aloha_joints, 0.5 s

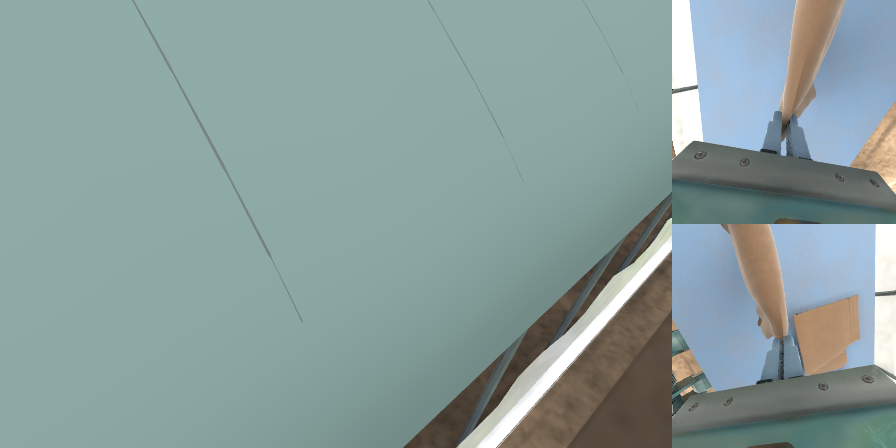R joints 114 -15 -80 50 97 -97 -22, 479 151 298, 20 11 -97, 98 -2 20, 4. L joints 117 62 -86 87 96 -107 -64, 479 390 300, 21 0 -98, -98 -1 -21, 8. Torso joints 306. Base. Camera 1309 -625 1065, -58 48 -66, 63 78 2
[2.049, 1.087, -1.507, 1.510, 1.676, -1.874, -1.120, 0.07, 1.992, -0.258, -1.394, 0.871, 1.698, -1.694, -0.392, 0.03, 0.306, 0.000, 0.000, 0.000]

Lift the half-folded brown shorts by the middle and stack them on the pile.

[2.042, 1.102, -1.514, 1.530, 1.675, -1.859, -1.115, 0.04, 1.982, -0.246, -1.404, 0.901, 1.696, -1.681, -0.375, 0.00, 0.326, 0.000, 0.000, 0.000]
